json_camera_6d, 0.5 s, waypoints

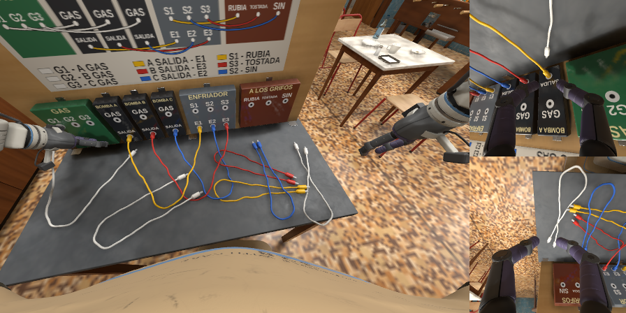R 366 -15 413, -3 41 91, -99 14 -10, 27, tips 0 -22 146, 0 22 146. L -471 -49 539, 14 -1 99, -97 -20 14, 29, tips 0 23 146, 0 -22 147. Base. Head 0 54. Camera 567, 0 -59 -81
{"right": {"position": [0.366, -0.015, 0.413], "rotation": [0.166, 0.903, -0.397, -0.985, 0.138, -0.099], "gripper": 0.027, "thumb": [0.000, -0.022, 0.146], "index": [0.000, 0.022, 0.146]}, "left": {"position": [-0.471, -0.049, 0.539], "rotation": [-0.192, 0.981, 0.038, -0.971, -0.196, 0.139], "gripper": 0.029, "thumb": [0.000, 0.023, 0.146], "index": [0.000, -0.022, 0.147]}, "base": [0.000, 0.000, 0.000], "head": [-0.001, 0.944]}

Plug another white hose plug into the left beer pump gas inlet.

{"right": {"position": [0.367, -0.016, 0.414], "rotation": [0.166, 0.902, -0.399, -0.986, 0.137, -0.099], "gripper": 0.027, "thumb": [0.000, -0.022, 0.146], "index": [0.000, 0.022, 0.146]}, "left": {"position": [-0.473, 0.015, 0.656], "rotation": [-0.293, 0.954, 0.066, -0.930, -0.300, 0.212], "gripper": 0.027, "thumb": [0.000, 0.022, 0.146], "index": [0.000, -0.021, 0.147]}, "base": [0.000, 0.000, 0.001], "head": [-0.002, 0.942]}
